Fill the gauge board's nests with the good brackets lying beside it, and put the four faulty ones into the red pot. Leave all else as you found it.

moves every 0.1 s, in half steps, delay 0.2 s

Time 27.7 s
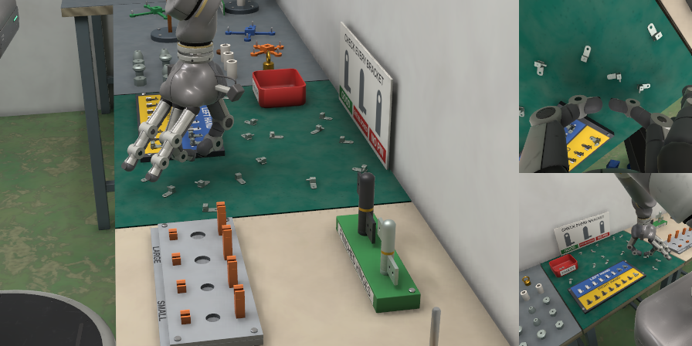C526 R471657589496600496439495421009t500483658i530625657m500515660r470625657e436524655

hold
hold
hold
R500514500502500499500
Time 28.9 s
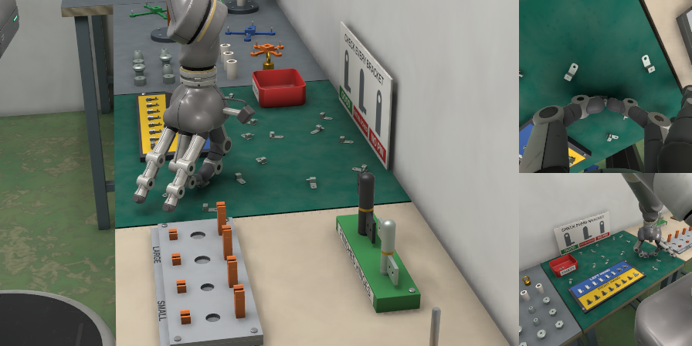C526 R472663583497600496447495415001t500487658i530625657m500511660r470625657e439528651

R501478504500498500500t500501498i500495505r500493506
R508472529500490500500t500503498i500493506m500496498r500493506
R517472557501482502500i500493506r500494505
R527478586503472503500t500502499i500496503r500493505
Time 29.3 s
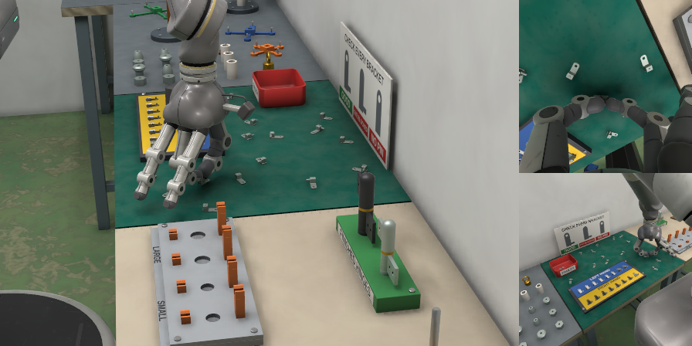C526 R473660584497600496449495414001t500486658i530622660m500510660r470620660e437525653

R534486607503464503500i500496503r500494504
R535488617503462503500
R536488619504462505500i500497502r500497502
R538486618504462505500
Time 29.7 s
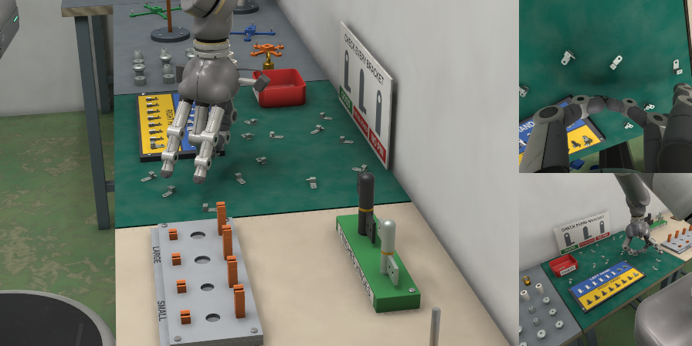C526 R479656604497600497470496405001t500486658i530615665m500510661r470613666e431521663

R537488616502462506500
R535488617501462504500i500497502e481508549
R535488617503462503500
R535488617504462505500
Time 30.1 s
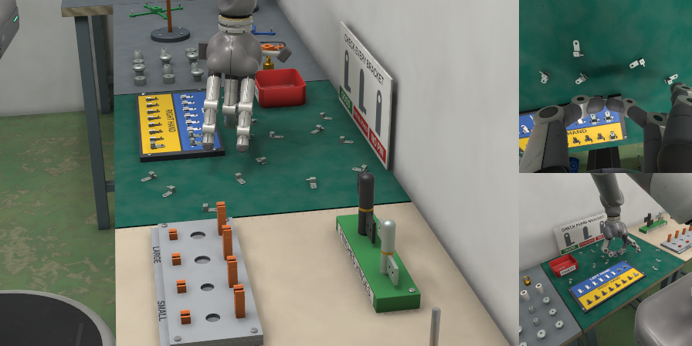C526 R487653630494600497499497400001t500486658i530613667m500510661r470611667e426522674

R537490616502462506500
R538492618501462504500
R536492619501462504500
R535494617499462504500
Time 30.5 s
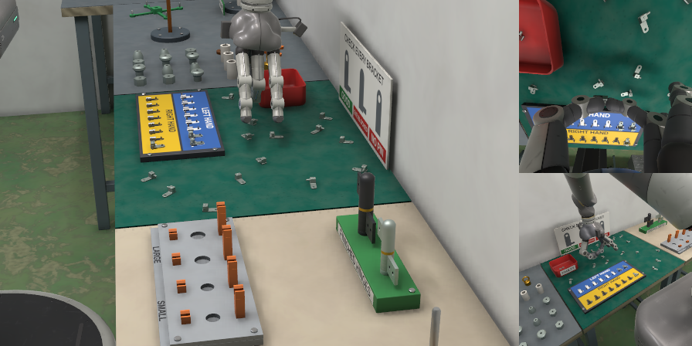C526 R495650656491600496528498404001t500486658i530611668m500510661r470611667e424525682

R534498613500464506500
R529502592501470504500
R520504565501478502500
R509502533
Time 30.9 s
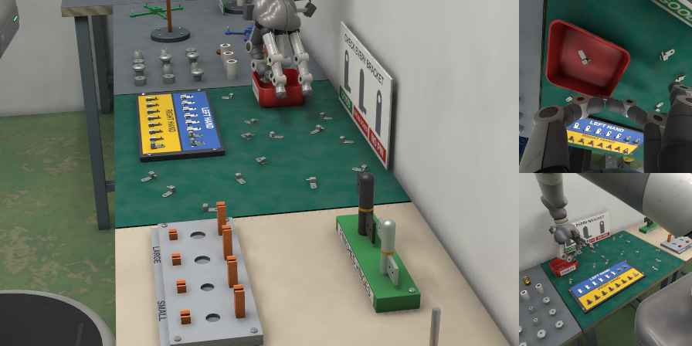C526 R503649682489599492554500416001t500486658i530610668m500510661r470611667e425533687

R503500509502498499500
hold
hold
hold
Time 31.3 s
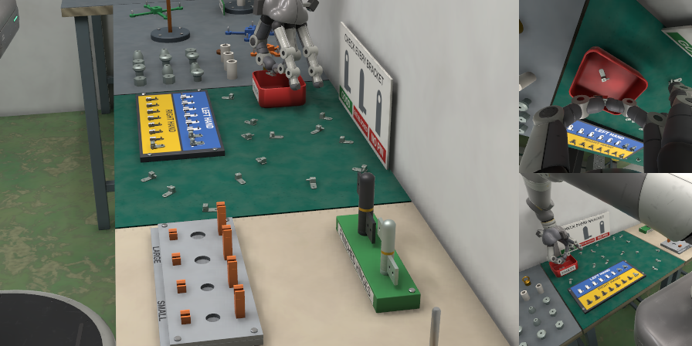C526 R505650688489599492560500420001t500486658i530610668m500510661r470611667e426535688

hold
R499520498
R499540498500498500500e508526510
R499548498
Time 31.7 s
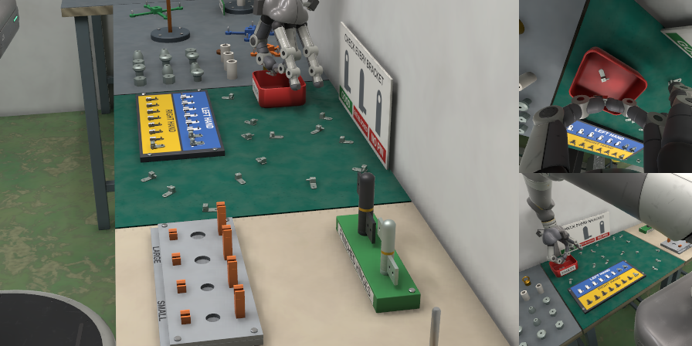C526 R505650688489599492560500420001t500486658i530610668m500510661r470611667e426536688

R500542500
R500530500
R500518500m500497499
R500508500t500501500m500499500
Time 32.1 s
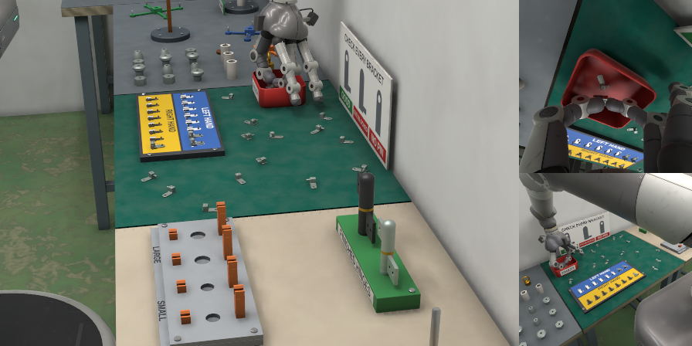C526 R505660688489599492560500420001t500486658i530610668m500510661r470611668e428542689

Rt500499500m500501500
R499500498t500497500m500502500
hold
Rt500499500i500506495m500502500r500506496
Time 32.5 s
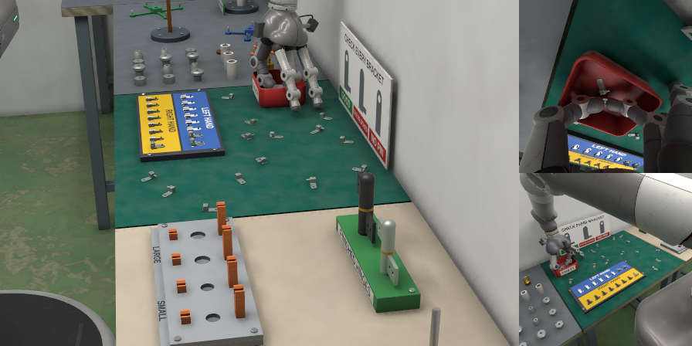C526 R505662688489599492560500420002t500486658i530610668m500511661r470611667e428542689

R500498500i500508494r500508494
R500488500r500507495
R500474500i500506496r500506496
R500450500i500505496r500505496
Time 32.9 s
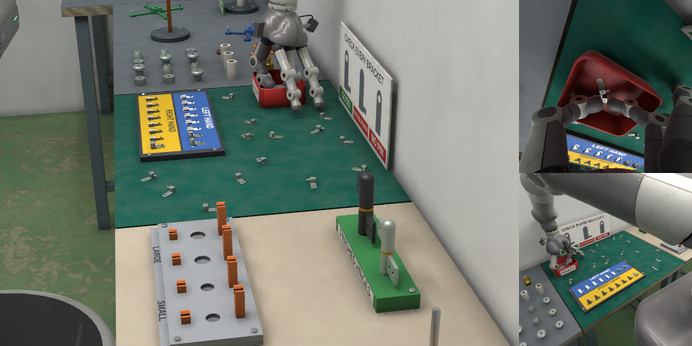C526 R505661688489599492560500420006t500484658i530616664m500513661r470616663e428541689

R498438494500504500500t500498500i500504496m500502499r500504496
R495456472500522500500i500502498r500502498
R493484443501542497500i500503497r500503497
R502504413503564495500i500503497r500503497
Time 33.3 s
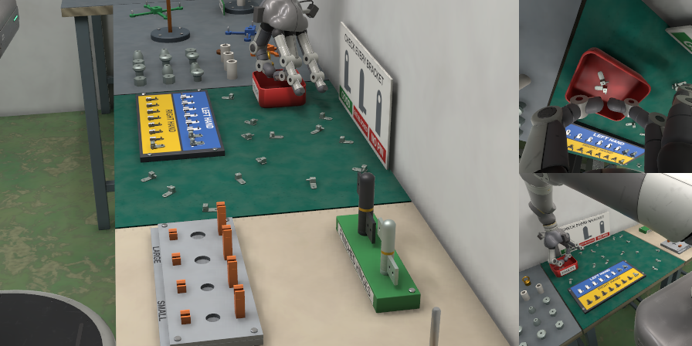C526 R505651686489599493557500418007t500484658i530619662m500514660r470619662e425534688

R513512390504582492500i500503497r500503497
R533518385501590491500i500506495r500503497
R551522394499590492500i500507494r500507494
R569524405497588491500i500505496e544560474
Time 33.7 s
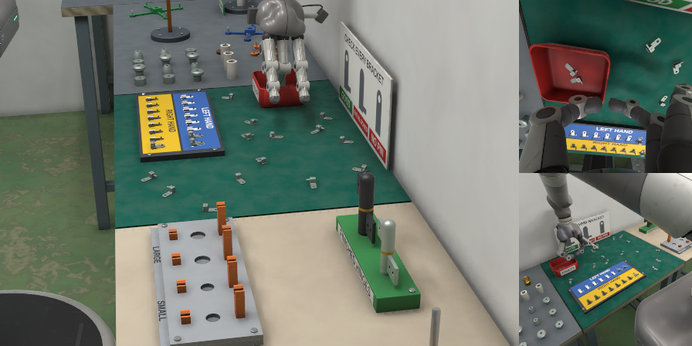C526 R506652667492600500508500400009t500483658i530618663m500515660r470618663e429534682

R577522415497584491500i500503497r500507493e544570474
R567522437497570492500r500503497
R550520460498550494500r500502498
R527512480496526495500r500503497
